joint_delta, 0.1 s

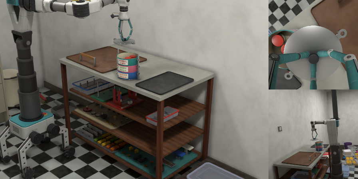R joints 88 88 -84 99 90 -94 -9, 440 -617 248, 0 1 -100, 94 34 0, 19, tips 0 -15 198, 14 8 199, -14 8 199. Torso joints 429. Base. Camera -1547 -2444 995, 69 61 -39, 66 -75 0

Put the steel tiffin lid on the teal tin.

R490550510460496499404503t500524491i467479483m533482483 B500500500
